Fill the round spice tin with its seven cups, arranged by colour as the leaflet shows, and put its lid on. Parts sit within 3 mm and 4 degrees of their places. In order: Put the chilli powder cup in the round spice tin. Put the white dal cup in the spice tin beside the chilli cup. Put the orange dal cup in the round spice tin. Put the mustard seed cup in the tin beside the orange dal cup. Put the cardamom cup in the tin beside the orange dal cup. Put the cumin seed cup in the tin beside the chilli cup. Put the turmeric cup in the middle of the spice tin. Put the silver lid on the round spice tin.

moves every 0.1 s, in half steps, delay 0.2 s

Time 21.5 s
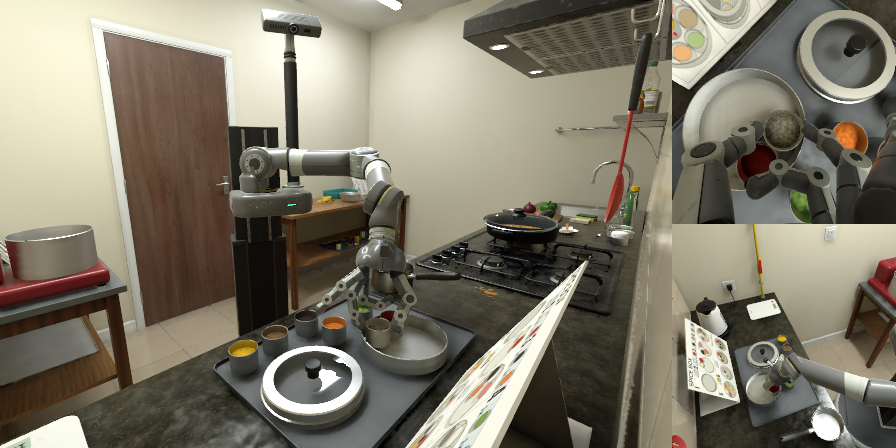C513 R522587409491587451401497513052t500460676i530626655m500535679r470475619e524508539

Rt500494500m500507500
Rt500502500m500502499
Rt500506500m500499499
hold
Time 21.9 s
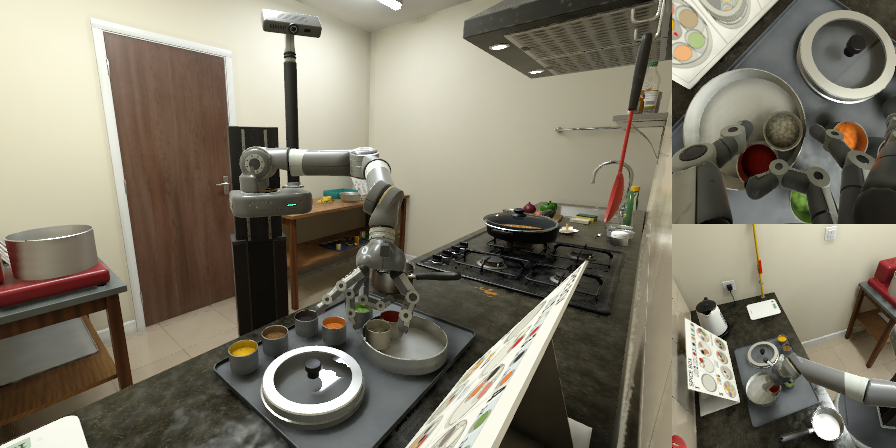C513 R522587409491587451401497513075t500448676i530626655m500546679r470475619e524508539

hold
Rt500502500
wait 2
R500490500500498500500
R497476501498496499500
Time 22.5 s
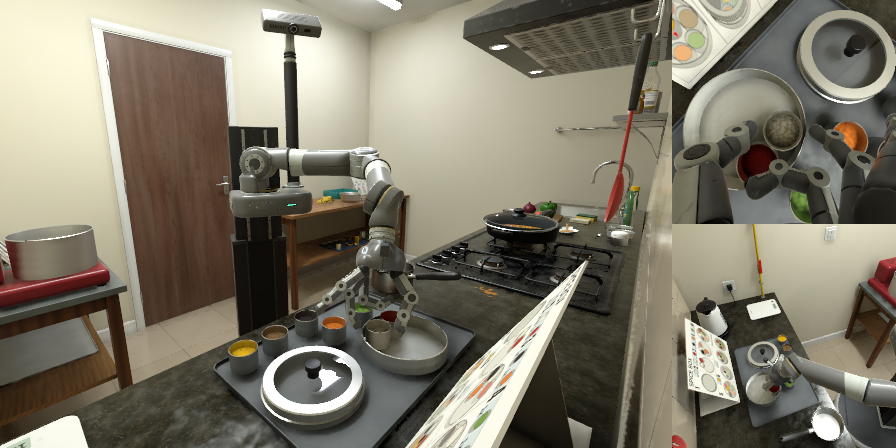C513 R522587409491587451401497513069t500453676i530626655m500545678r470475619e524508539

R489458502498490499500
R477448507498482499500e499450510
R454460510496474499500e496440511
R433482515494470500500e494442506
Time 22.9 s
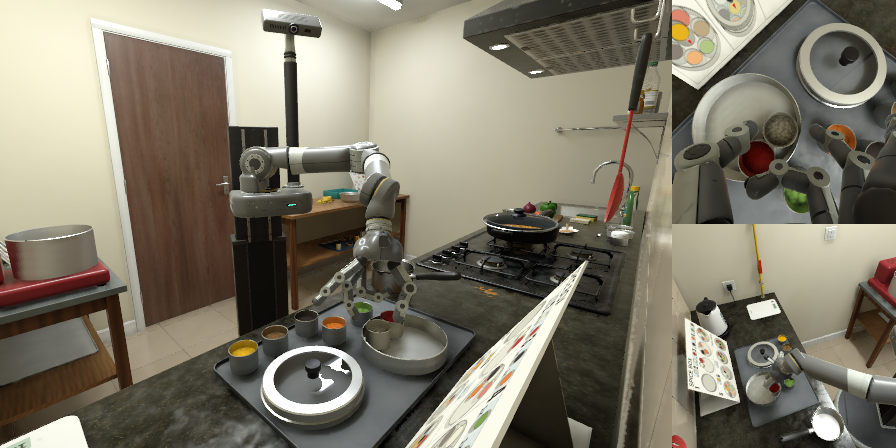C513 R519579409496586449400498505069t500453676i530626655m500545678r470475619e524500541

R425498516494470500500e492448499
R428504517494470500500e490460486
R438510514494472500500e492478480
R449518512496474501500e495496477
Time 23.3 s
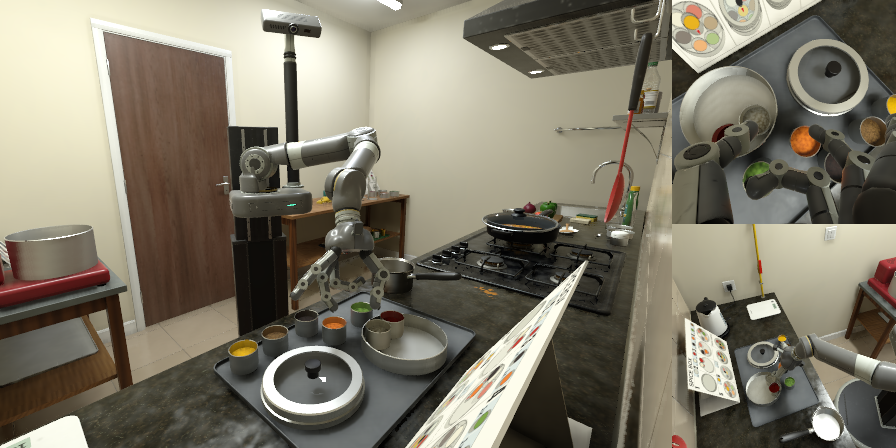C513 R505577412508583445402498482069t500453676i530626655m500545678r470475619e522489541

R468522506498480499500
R484520503498488499500
R494512500
hold
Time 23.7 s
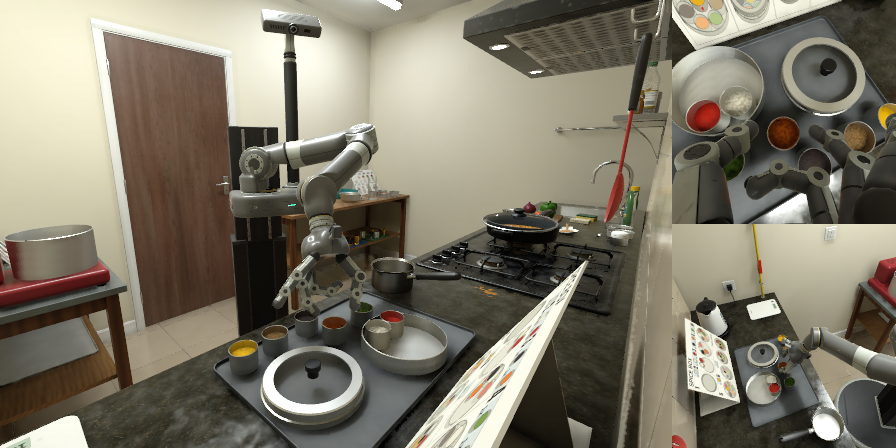C513 R497581414517582445406498467069t500453676i530626655m500545678r470475619e522489537

hold
R499508502
R499516502
R500526500
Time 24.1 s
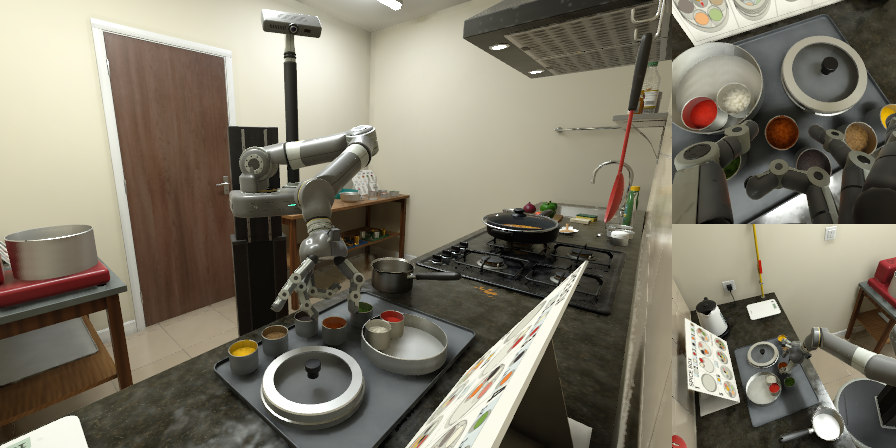C513 R497582414517582445406498467069t500453676i530626655m500545678r470475619e522490537

R500532500
R499528502
R500518500
R500510500
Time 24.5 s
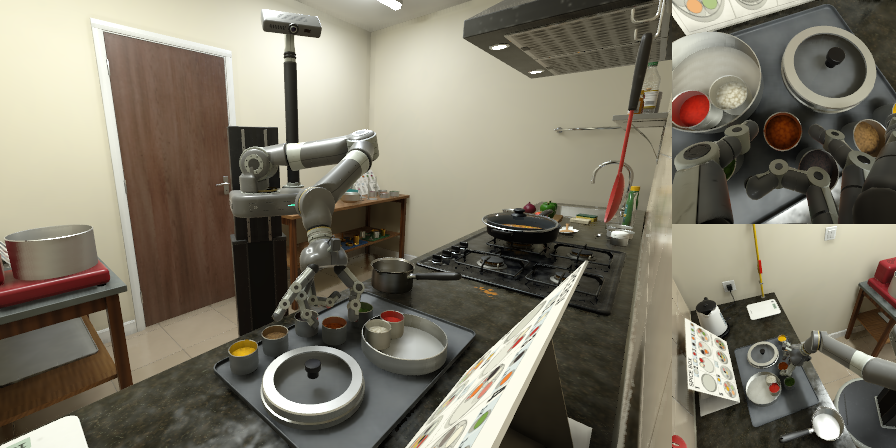C513 R497588414517582445406498467069t500453676i530626655m500545678r470475619e522495536

hold
hold
hold
Rt500508500m500490500
hold
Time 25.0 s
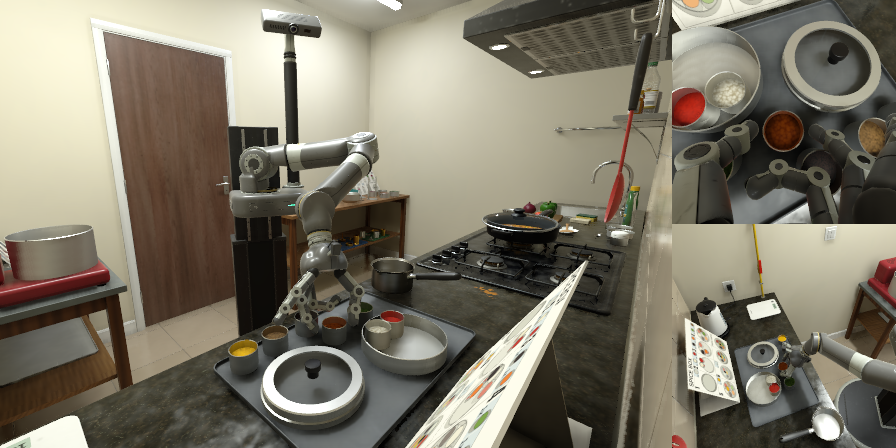C513 R497590414517582445406498467069t500453676i530626655m500545678r470475619e523496536

Rt500507500m500490500
hold
Rt500503500m500493500
Rt500504500m500491499
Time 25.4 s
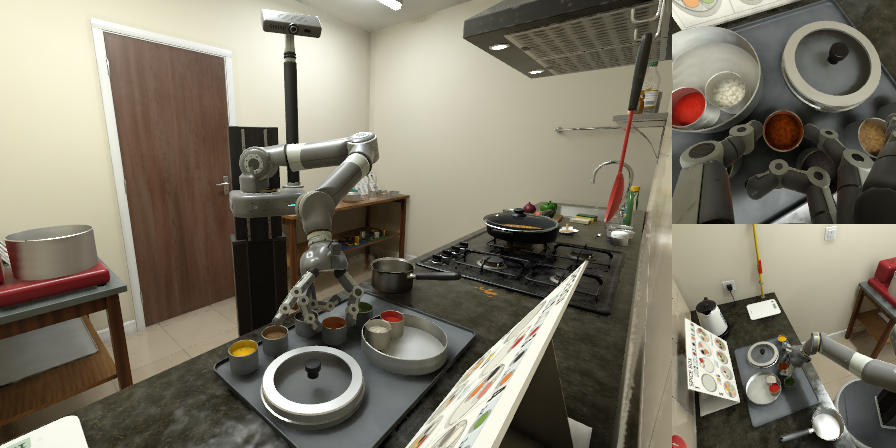C513 R497590414517582445406498467052t500460676i530626655m500535679r470475619e523496536

Rt500505499m500488498
Rt500507498m500488497
Rt500509498
Rt500510497
Rt500511497
hold
R498498499
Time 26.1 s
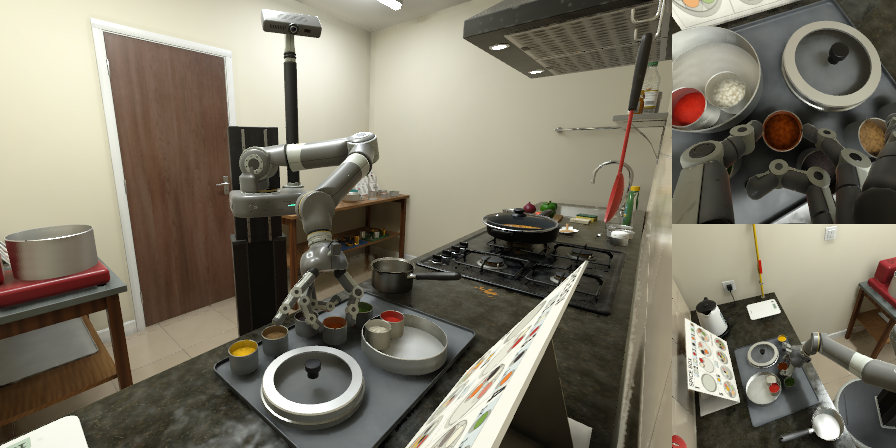C513 R497590414517582445406498467050t500460676i530626655m500534679r470475619e523496536

R498488499
R500474500
R499450502
R503430499e494450513
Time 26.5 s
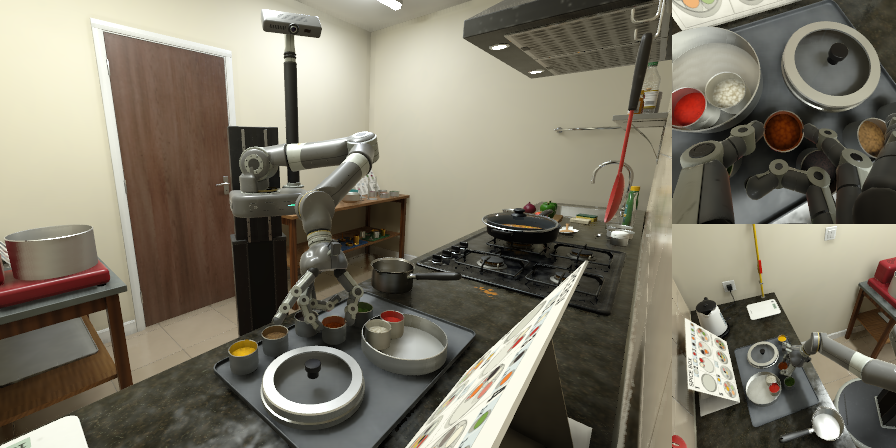C513 R497588414517582445406498467050t500461675i530626655m500535679r470475619e522493536

R518424489500502500500e492452512
R542432476500504500500e492462510
R566458464500504500500e496488499
R579486455500504500500e501514490
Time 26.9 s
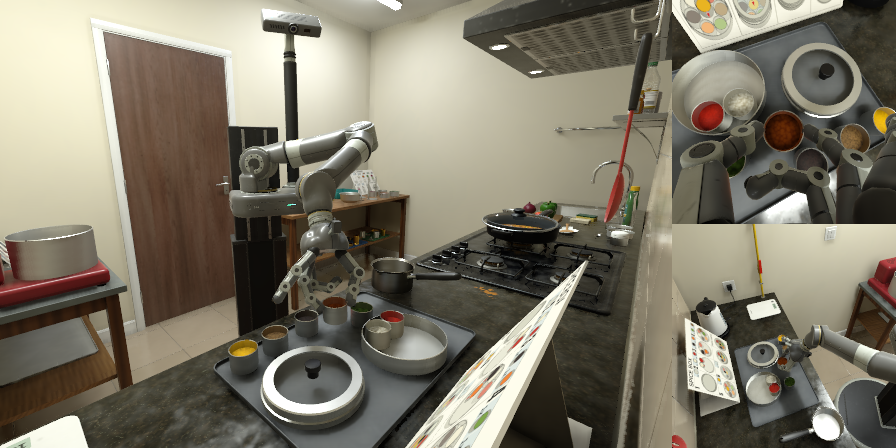C513 R500573413517582445405498468050t500462675i530626655m500535679r470475619e521484539

R585498451500504500500e503526484
R587500452500504500500e503534478
R586500454500504500500
R583502455498504499500
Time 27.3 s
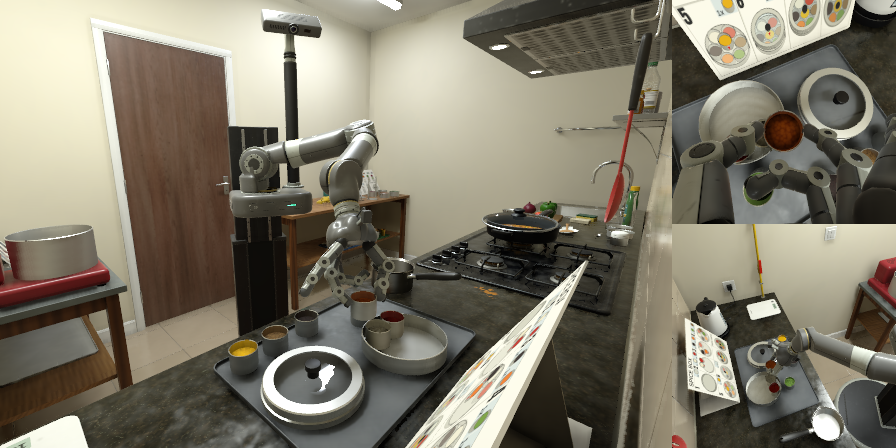C513 R518570403515582445404498471050t500462675i530626655m500535679r470475619e521488535

R578512459498504499500
R562522467
R539526480498502499500
R516524491
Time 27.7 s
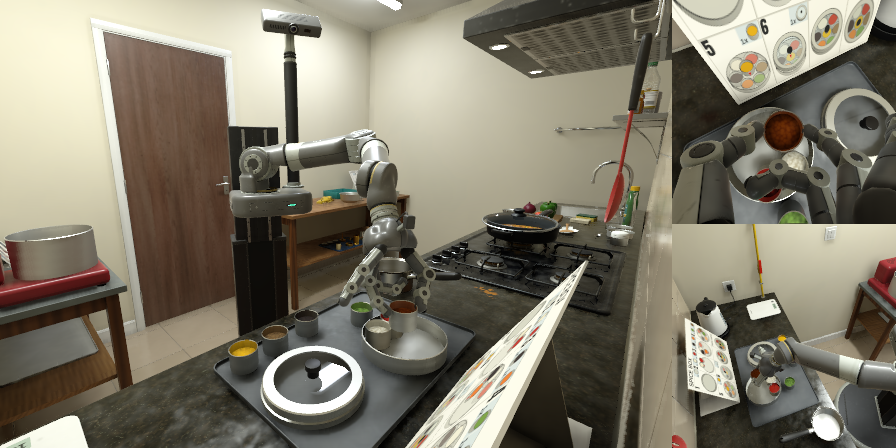C513 R535572394512582444403497474050t500462675i530626655m500535679r470475619e521497528

R504514499499500497500
hold
hold
hold
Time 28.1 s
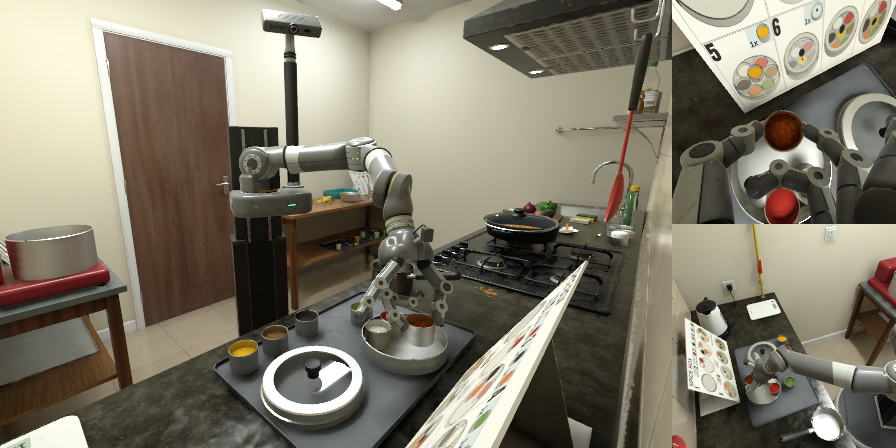C513 R539576392512582444403498476050t500462675i530626655m500535679r470475619e521500527

R499508502e501508503
R499516502e502516501
R500524500
R500526500
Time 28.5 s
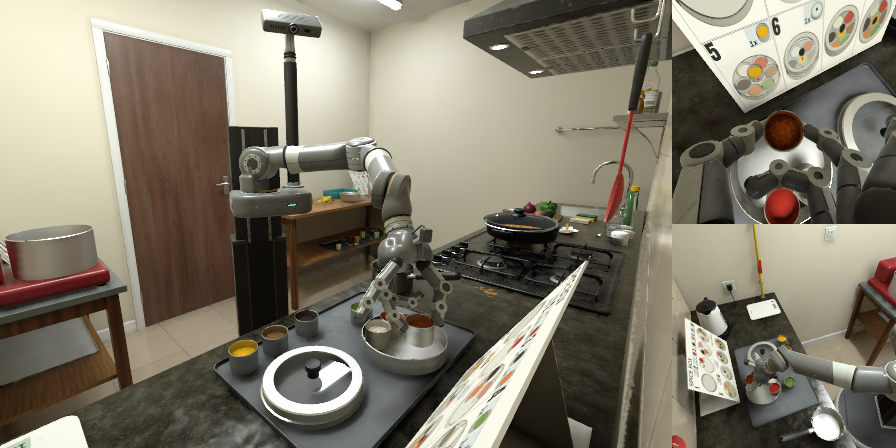C513 R539577392512582444403498475050t500462675i530626655m500535679r470475619e521502527

R497532501
R500534500
R500532500
R500526500
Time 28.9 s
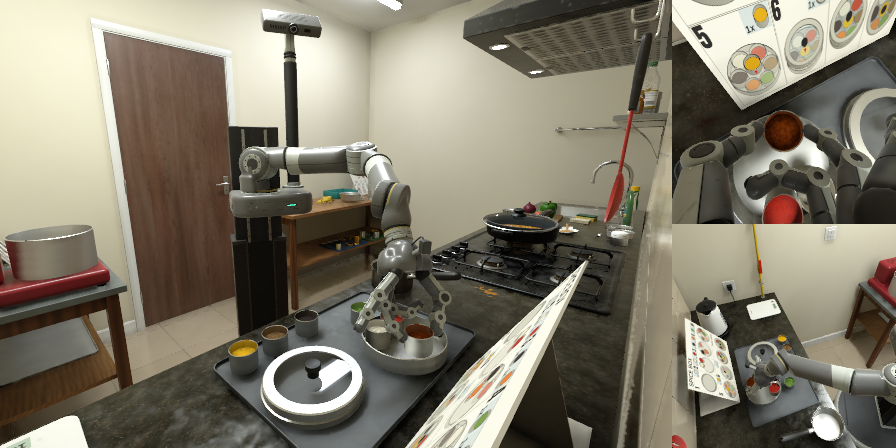C513 R539584392512582444403498475050t500462675i530626655m500535679r470475619e521505526

R499516502
hold
hold
hold
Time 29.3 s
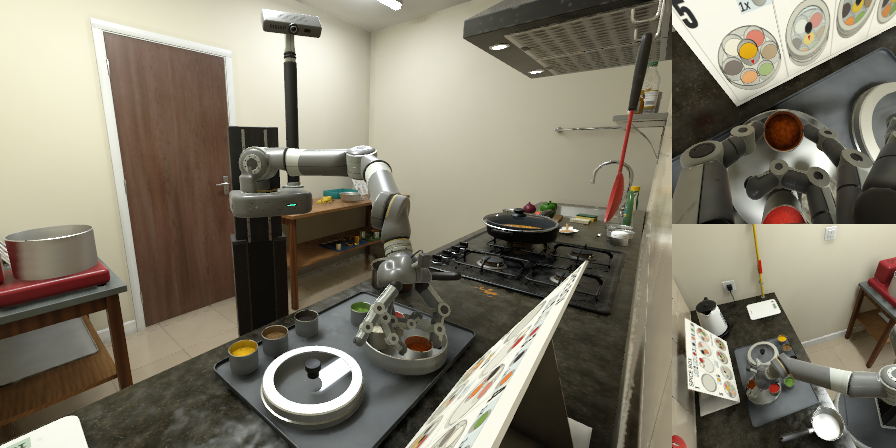C513 R539589392512582444403498475050t500462675i530626655m500535679r470475619e521507526

Rt500492500m500509500
Rt500487500m500510500
Rt500483499m500511500
Rt500492500
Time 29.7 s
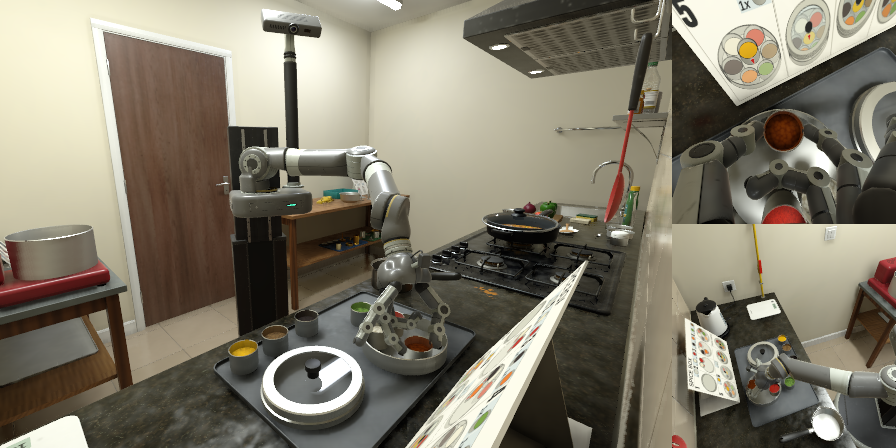C513 R539589392512582444403498475056t500459675i530626655m500538679r470475619e521507526

Rt500497501m500501500
R503502499t500503502m500498500
Rt500507502
Rt500510502
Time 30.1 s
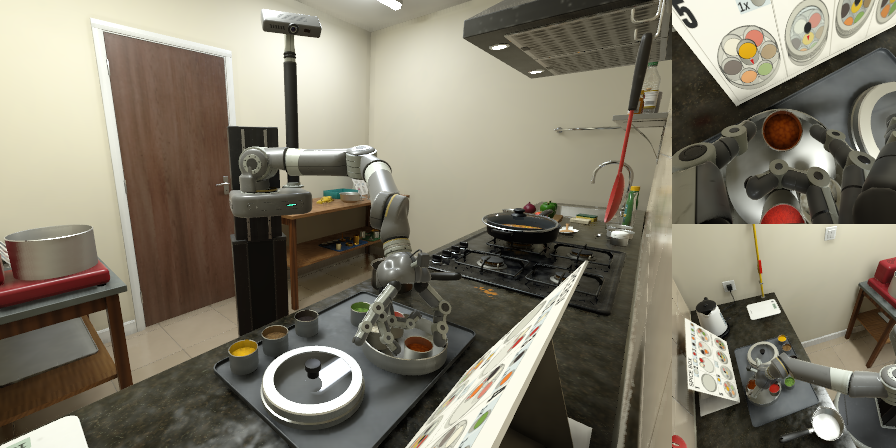C513 R539588392513582444403498475072t500451675i530626655m500546679r470475619e521507526

Rt500510500
Rt500507499
Rt500500499
Rt500495499
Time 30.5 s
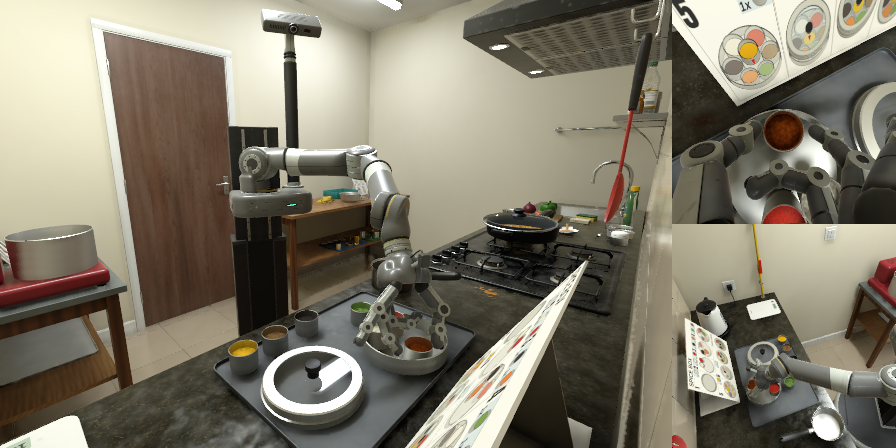C513 R539589392513582444403498475060t500461677i530626655m500544679r470475619e521507526

Rt500493500
R500498500t500494500
R500488500t500496500
R497474501500498500500t500495500
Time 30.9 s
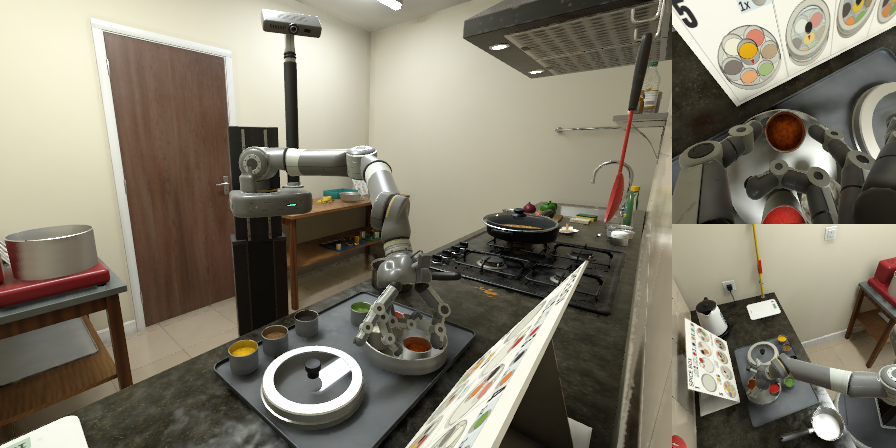C513 R539589392512582444403498475064t500457676i530626655m500544679r470475619e521507526

R492454504498496499500t500497500m500500499e502474511
R480440510e504464520
R454456524498496499500e504456531
R427480538498494499500t500501500e503454533
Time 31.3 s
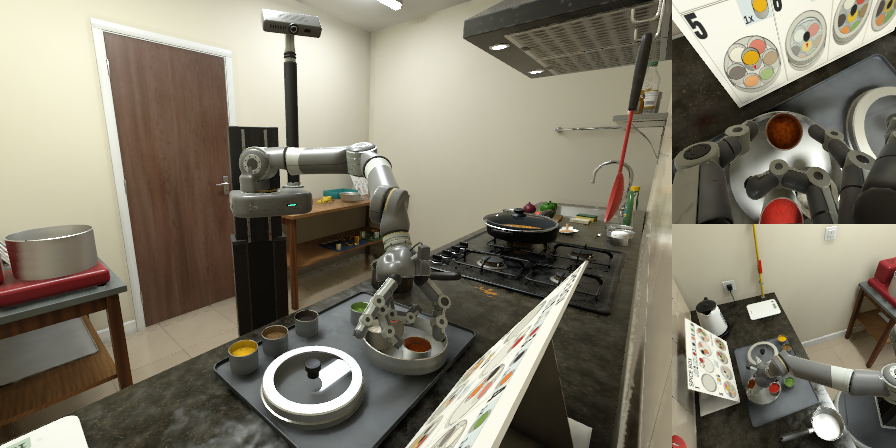C513 R538581392514581443404498474067t500453676i530626655m500544678r470475619e521501528

R414494546498496499500t500501500e503464533
R414498546498496499500
R412502546498496499500
R410502545498496499500
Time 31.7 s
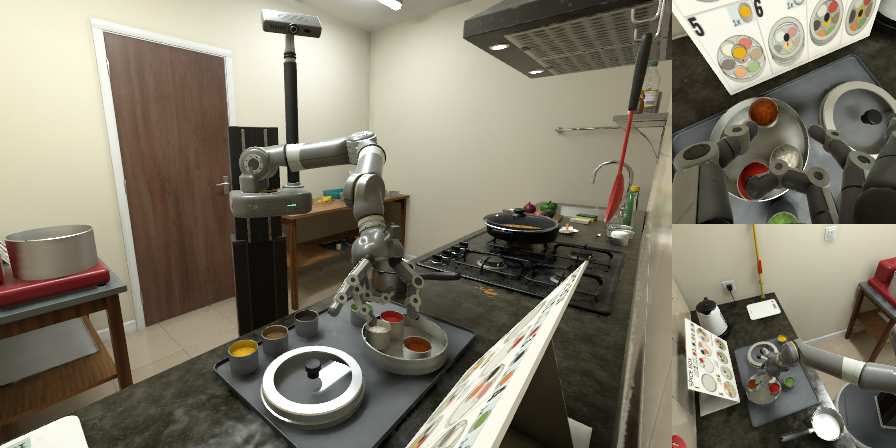C513 R522576401516580442405498470067t500453676i530626655m500544678r470475619e522493536

R412502546498496499500e502494518
R414502546498496499500e502504511
R413502544497496501500
R413504544497496501500
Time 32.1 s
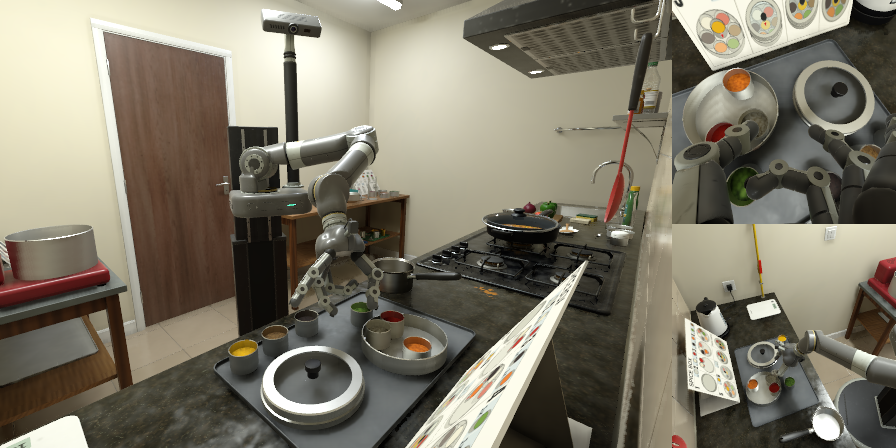C513 R503577411519578441406498467067t500454676i530626655m500544678r470475619e522491540

R422512541498496499500
R435518535499496497500
R459522520498496499500
R480522508
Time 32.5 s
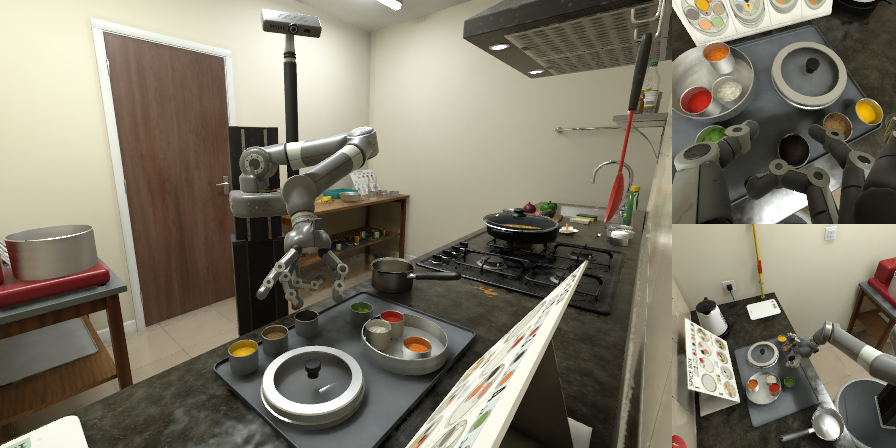C513 R485578420521577439407498464067t500454676i530626655m500544678r470475619e522492538

R494514504
hold
R500500500
hold
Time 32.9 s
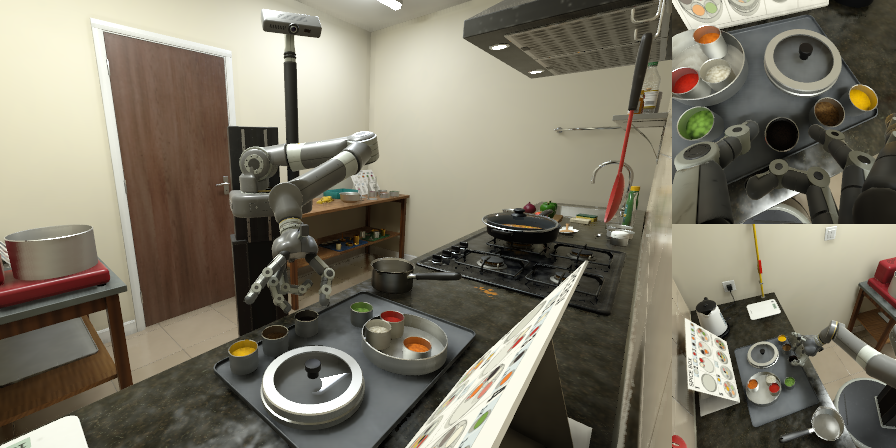C513 R481582422522576439407497463067t500454676i530626655m500544678r470475619e523495537

R501502498
R500508500
R500516500
R500526500
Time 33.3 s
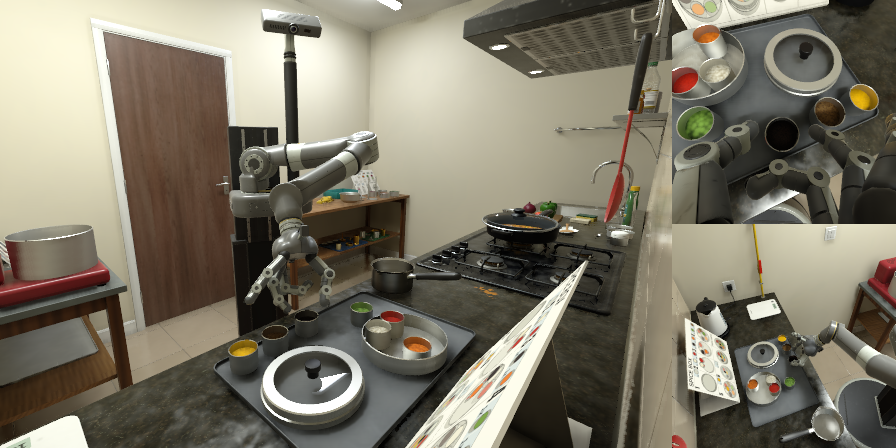C513 R481583422522576439407497463067t500454676i530626655m500544678r470475619e523495537

R500532500
R498526499
R497520501
R499510502
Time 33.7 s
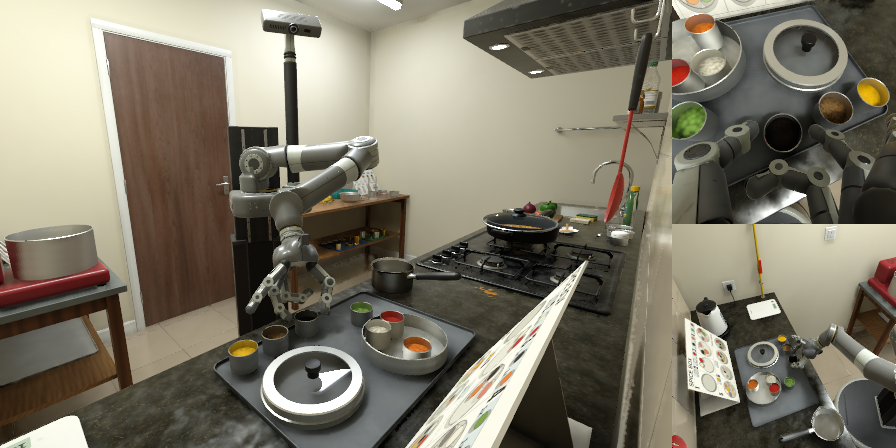C513 R481588422522576439407497463067t500454676i530626655m500544678r470475619e523500536

hold
R500500500
hold
Rt500508500m500491500
hold
Rm500491500
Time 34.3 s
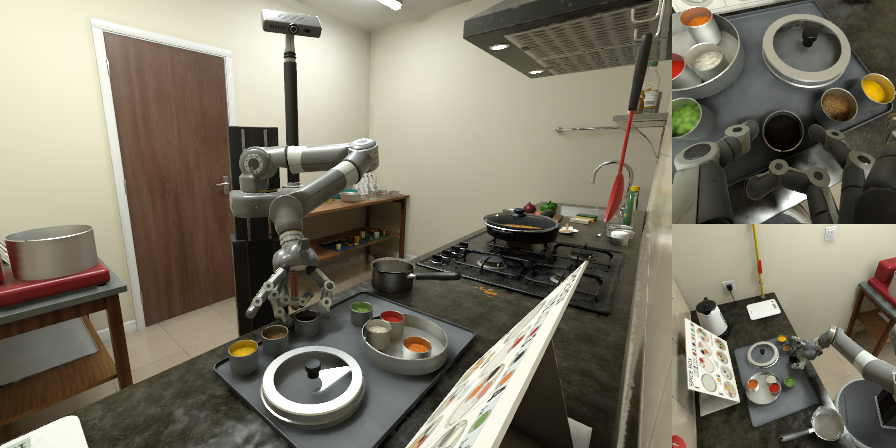C513 R481590422522576439407497463067t500454676i530626655m500544678r470475619e523501536

Rt500503500m500494500
Rt500502500
Rt500503500m500494500
Rt500504500m500492500
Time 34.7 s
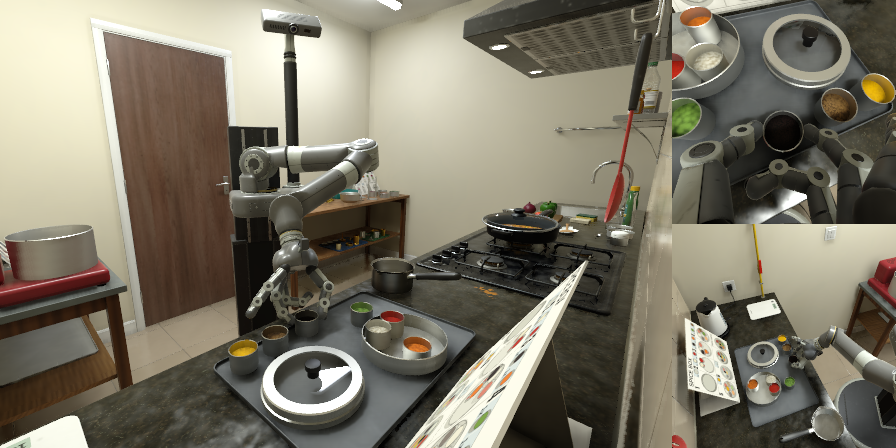C513 R481590422522576439407497463051t500460676i530626655m500534679r470475619e523501536

Rt500505500m500491500
Rt500506499m500490498
Rt500507499m500489497
Rt500507498m500491497
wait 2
R500488500
R500470500500498500500
R498444499500496500500e497460503
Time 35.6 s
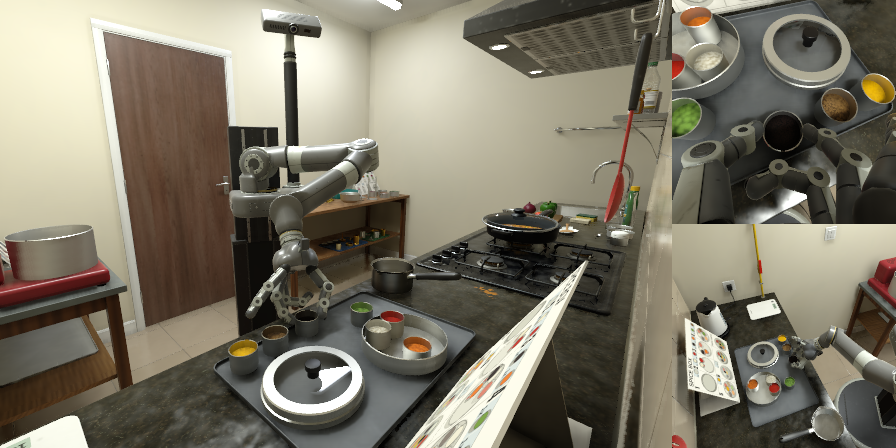C513 R481590422522576439407497463050t500461676i530626655m500534678r470475619e523500536

R503426497500496500500e494444506
R522426484502494501500e492440506
R547436470503490499500
R569464454500488500500
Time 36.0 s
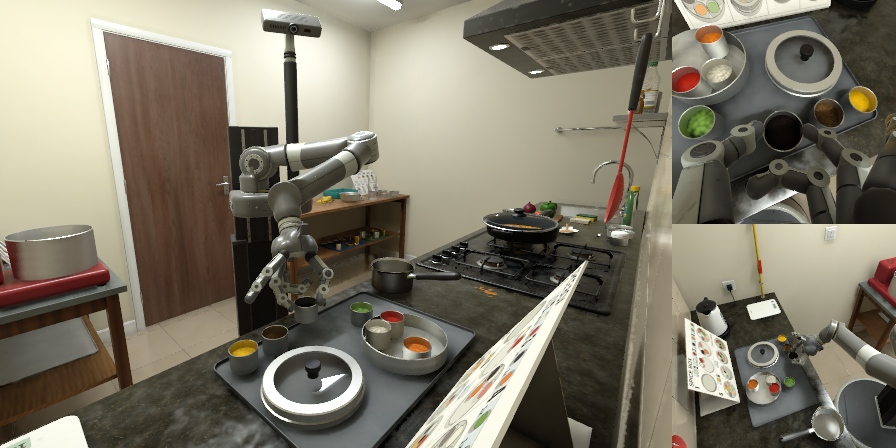C513 R482577421524576440408497460050t500461676i530626655m500534678r470475619e522490537

R580488445500488500500
R587498445500490500500
R587498444498490499500e500516483
R587500445498488499500e499520478
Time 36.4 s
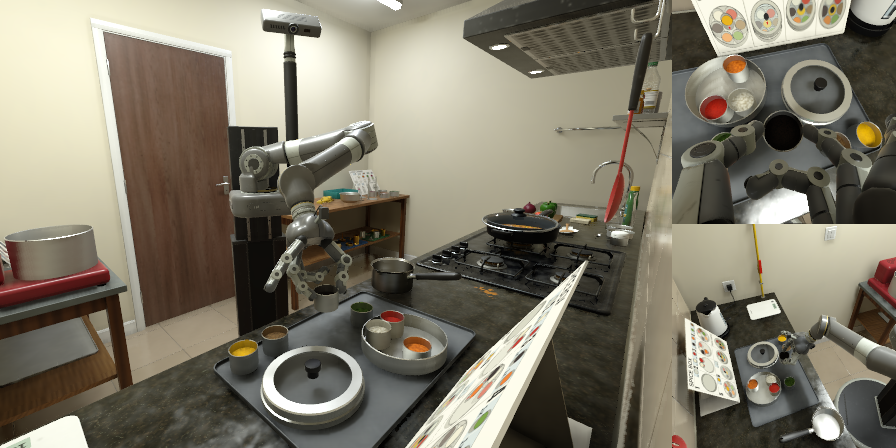C513 R497570411529577443412498452050t500461676i530626655m500534678r470475619e521487534

R584502447500488500500e497522472
R577512450500488500500
R564522457499490497500
R539526473499492497500
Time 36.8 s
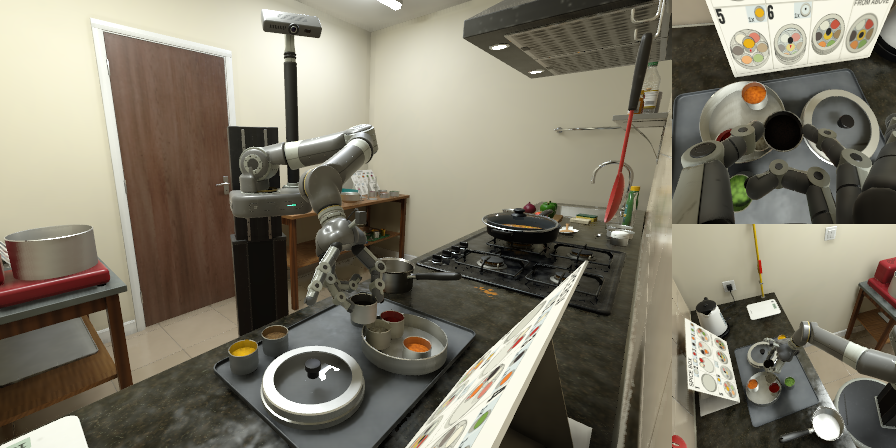C513 R517571399533577446417497445050t500461676i530626655m500534678r470475619e520491527

R517524489
R504514499498498499500
hold
hold
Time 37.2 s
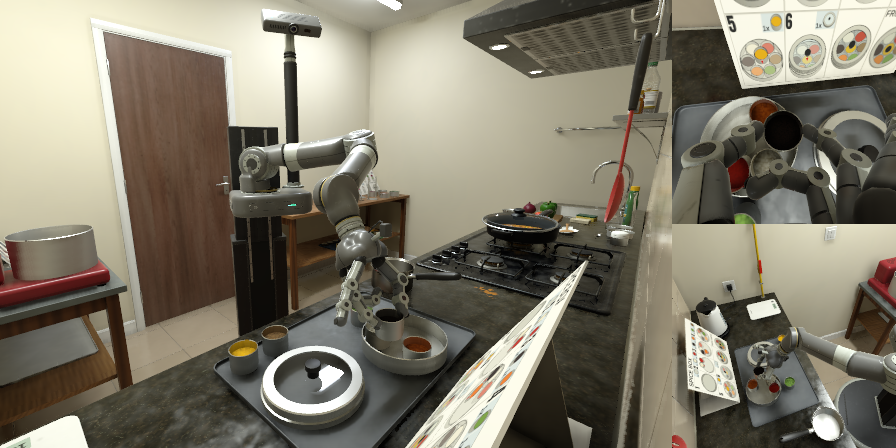C513 R524576395536577447419498441050t500461676i530626655m500534678r470475619e519495524

R498500499
hold
hold
R499508502
R499516502
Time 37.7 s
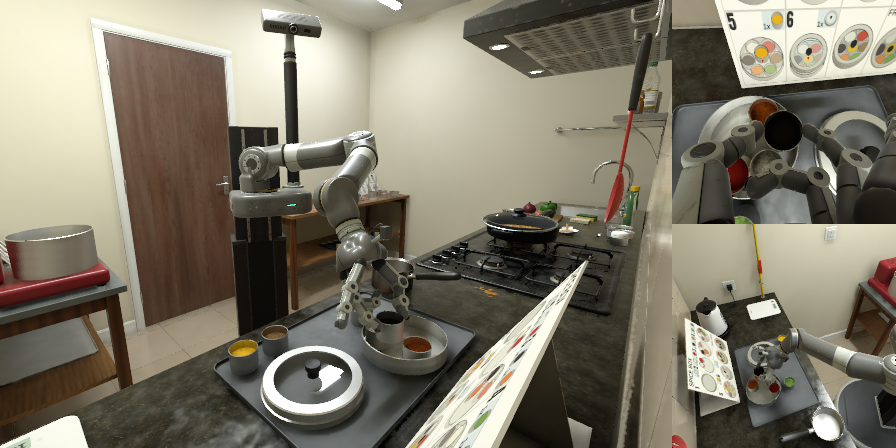C513 R524576395537577447419497441050t500461676i530626655m500534678r470475619e519495524

R500522500
R500524500
R500528500e503526499
R500532500
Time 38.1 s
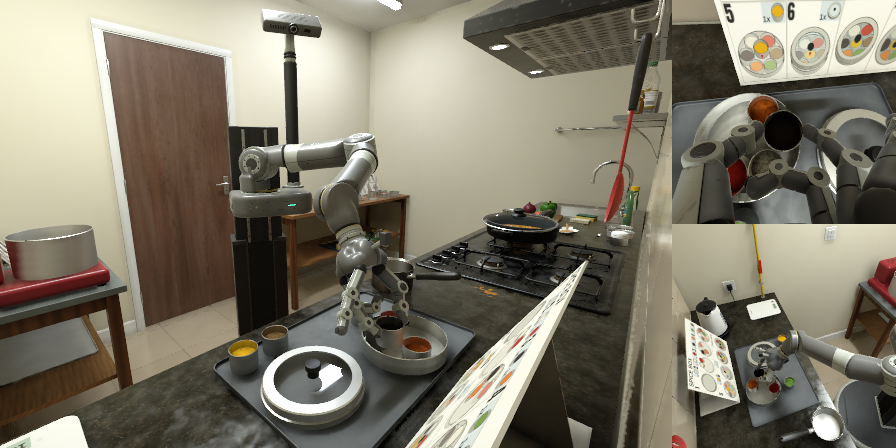C513 R524581395537577447419498441050t500461676i530626655m500534678r470475619e520498523

R500530500
R497524501
R497512501
hold
